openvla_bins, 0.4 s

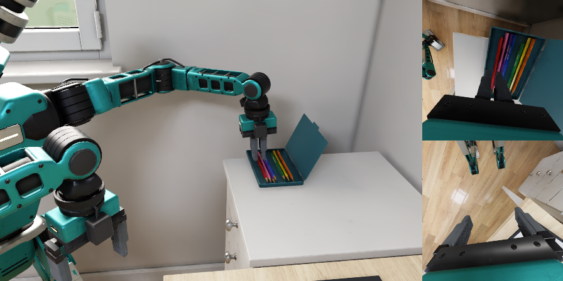R -188 201 611, 0 88 47, 63 -36 69, 94. L 137 40 1091, 9 87 48, 99 -14 6, 13. Camera 598, 0 -88 -47

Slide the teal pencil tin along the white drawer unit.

128 128 128 128 128 128 255 117 138 131 126 121 142 35
